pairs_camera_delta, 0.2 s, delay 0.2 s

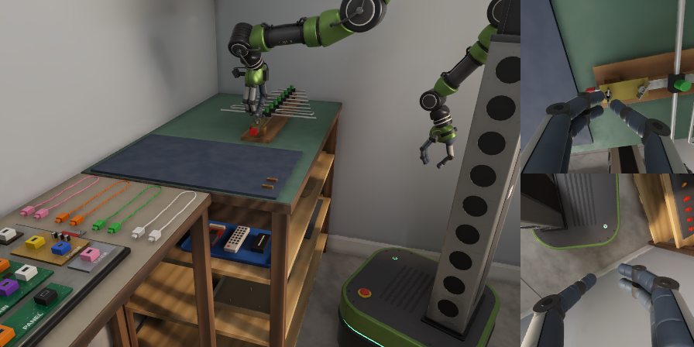R 647 -43 1481, -9 87 49, -76 -38 53, 30, tips 0 -24 146, 12 23 147, -12 23 147. L -12 -204 1285, 0 91 42, 54 -36 76, 8, tips 0 13 145, 12 -12 147, -12 -12 147. Base. Camera 1260, 0 -91 -42

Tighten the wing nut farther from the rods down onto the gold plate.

R: grip=-1 thumb thumb_x=+0 thumb_y=+0 thumb_z=+1 | L: position x=+0 y=+12 z=+6 rotation rx=-0.1 ry=-4.4 rz=-2.2 grip=+1 thumb thumb_x=+0 thumb_y=+0 thumb_z=+0 index index_x=+0 index_y=+0 index_z=+0 middle middle_x=+0 middle_y=+0 middle_z=+0 | base forward=+0 left=+0 turn_left=+0.0
